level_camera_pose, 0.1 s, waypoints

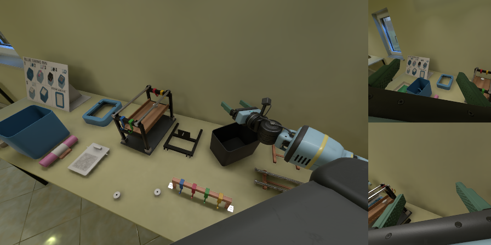R 226 406 544, -38 8 92, 92 18 36, 98. L -488 19 84, -23 7 97, 91 37 19, 110. Base. Head -20 44. Camera 637, 0 70 72, 100 0 0
R557601386462508592592518536098 L378505271477507597591537519110 B500500500 E500500

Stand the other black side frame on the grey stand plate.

R539607391470521593594525524098 L378504271 E503500
